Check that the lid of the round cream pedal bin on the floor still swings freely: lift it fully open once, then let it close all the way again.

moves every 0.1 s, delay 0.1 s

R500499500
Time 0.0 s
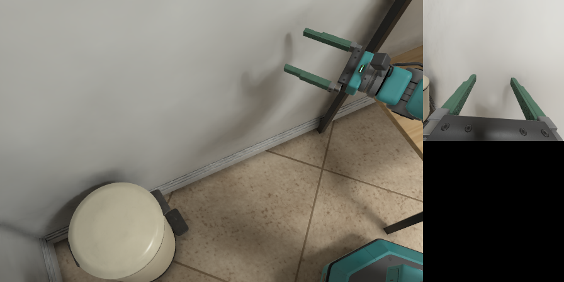C565 R542638372415509552549476584080e604589293

R498503496497500500500
R493509489493500501500
R488515482488501502500
R483520476484501502500
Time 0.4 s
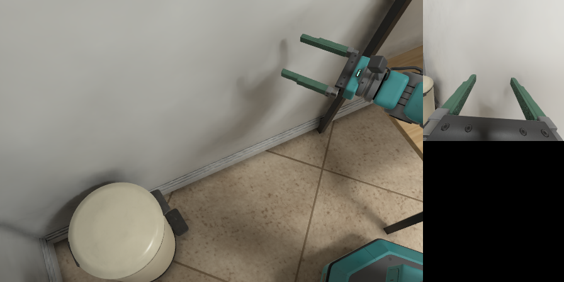C565 R539642368415513551550486586080e603588291

R481522474482501501500e502496492
R479522475481501501500e504497496
R478522476481501501500e502499499
R478522476481501502500e501500502
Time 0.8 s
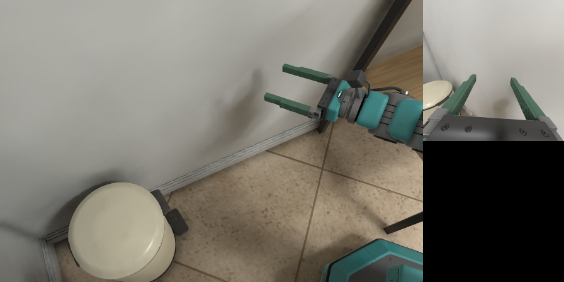C565 R529654356415525547551514585080e604588289

R478522476481501502500e501502505
R477522477482501501500e500504507
R476522477482501501500
R476523477481501501500
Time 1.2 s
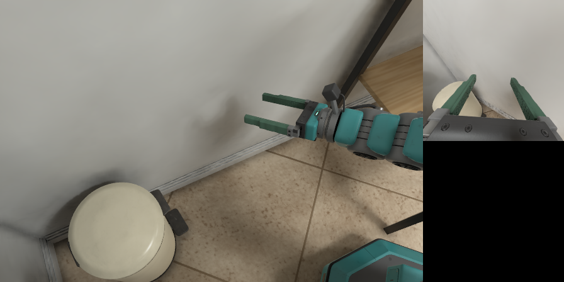C565 R520663347415534541552536578080e603589292

R476522478481500502500
R477522478481501502500
R476521478482501502500e496514517
R476522478482501502500
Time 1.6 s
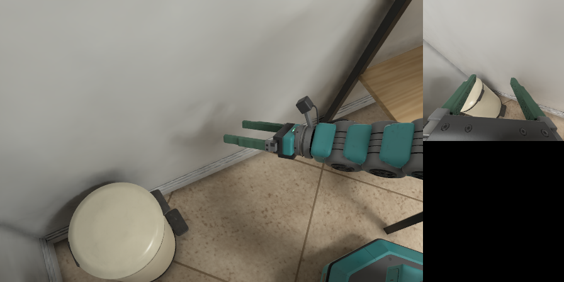C565 R509673337415541532551558563080e600595298

R476523478481501502500
R477523478481501502500
R476522478482501502500
R476522479482501502500
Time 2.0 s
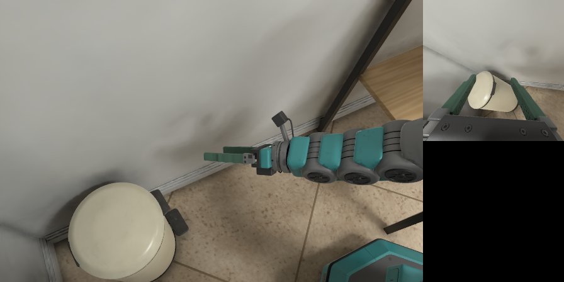C565 R498683328414546521550575543080e596603306

R475524479485500502500
R473526478491500501500e469520504
R470529477e454517493
R468533476e446518486
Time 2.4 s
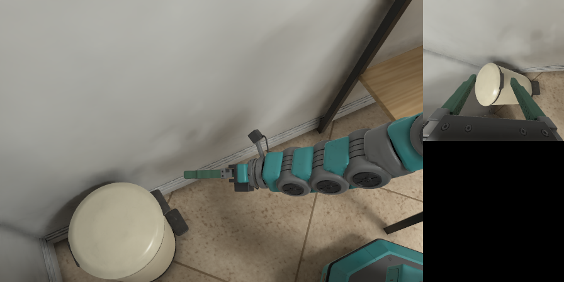C565 R485695319413548514549581531080e582613309

R469533477e447521484
R473534478
R480529483
R489522489
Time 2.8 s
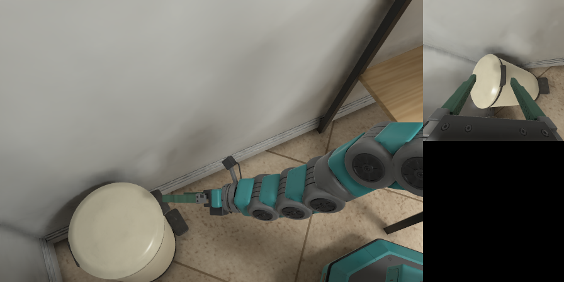C565 R473710310413547514549581531080e562622303

R495512495
R499504498
hold
hold
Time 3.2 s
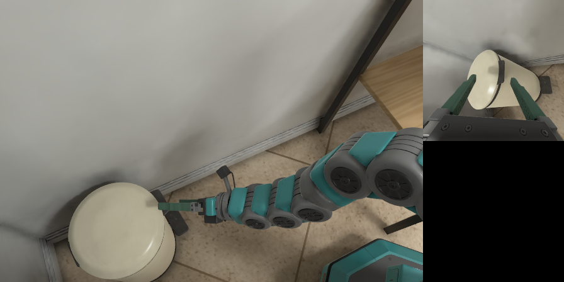C565 R472713308413547514549581531080e559625302

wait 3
R500498500
hold
hold
R500500500
R493503501
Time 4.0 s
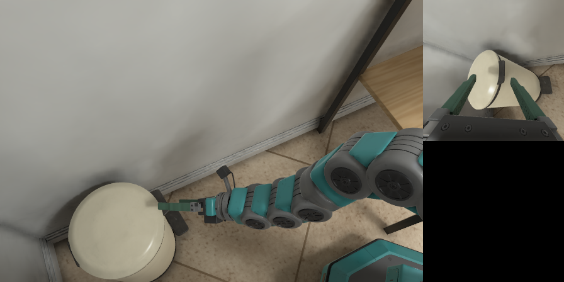C565 R471713308413547514549581531080e558625302

R486506502
R482508503
R482509504e487514503
R484507503e490512503
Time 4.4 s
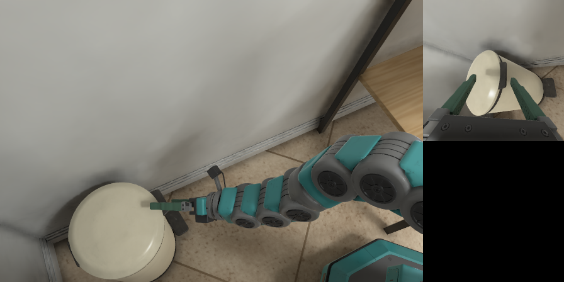C565 R464717310413547514549581532080e553630302

R487501502e491506499
R491490501500500501500e496496497
R495480500
R495467498
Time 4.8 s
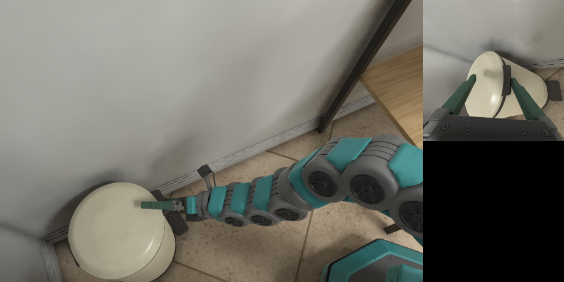C565 R460714310413547514549581531080e552628301

R491456495
R485451490
R479450486
R476451483e497471476
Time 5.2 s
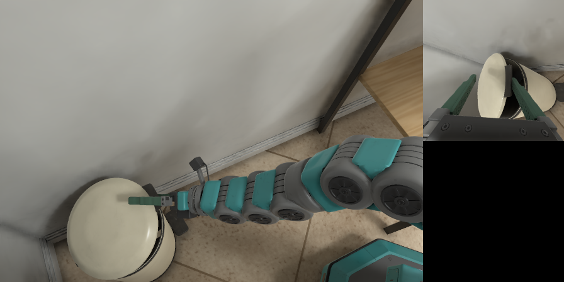C565 R454694307413547514549581531080e553613293

R474453482500500500500e494474476
R469455481e488478474
R467460478
R463468476500500500500
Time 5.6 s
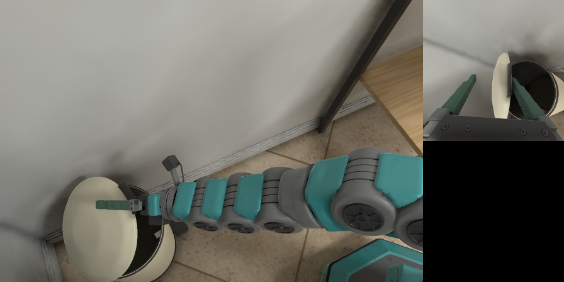C565 R441676298413548514550581532080e549603282

R459475472
R456481470
R455487470
R458494471
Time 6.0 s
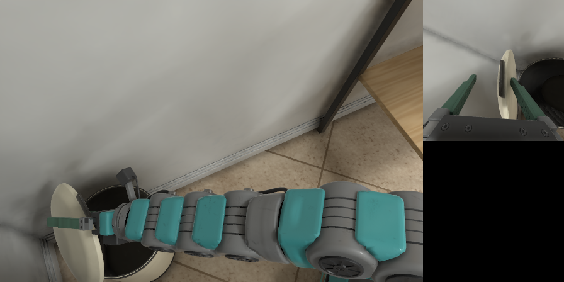C565 R420667285414549514550580532080e535603268

R463497474
R470500480
R477502485
R484502489
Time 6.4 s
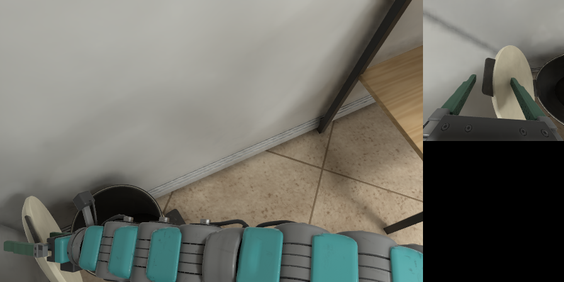C565 R408667277414548514550581532080e524608259

R489503492500499501500
R492502496
R494500497
R497498498
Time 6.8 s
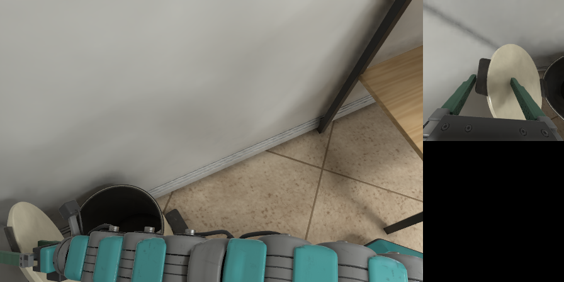C565 R404669274413548513550581532080e521611257

hold
hold
hold
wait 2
R505499504
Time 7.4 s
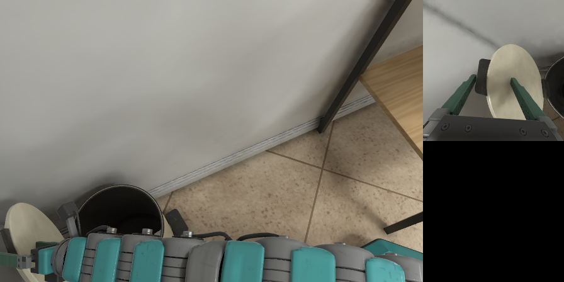C565 R404668274413548513549581532080e521611257

R510499507
R514498509500501500500
R517499510
R520501513
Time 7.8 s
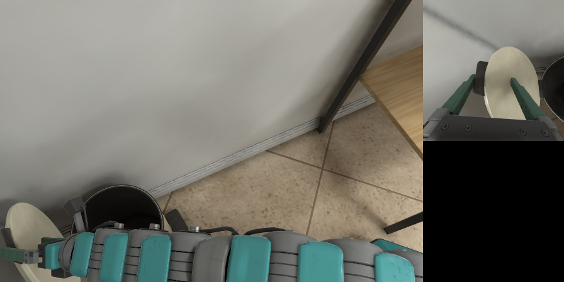C565 R408668277413547514549581532080e525608259

R522502514500500500500
R526504517
R530505520500501499500
R533507522
